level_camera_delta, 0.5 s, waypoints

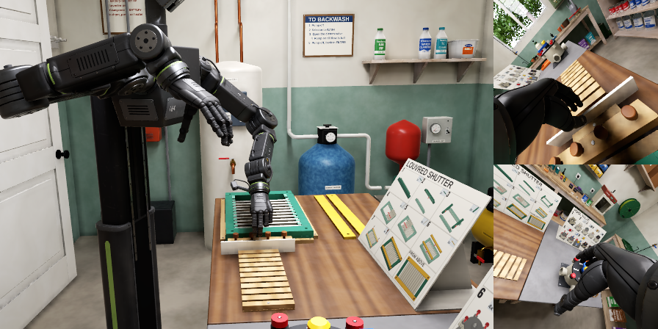R -84 127 817, 0 100 0, 94 0 -33, 81, tips 13 -10 103, 18 89 104, 3 90 105, -11 90 102, -24 88 86. L 22 472 1201, 0 99 -13, -6 13 99, 15, tips 13 -26 104, 20 -53 105, 5 -53 105, -8 -34 55, -18 -32 50. Base. Camera 539, 0 21 98, 100 2 0

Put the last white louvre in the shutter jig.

R500500501 L501521492499500499501t500500500i500500500m500500500r500500500l501500499 B500500500
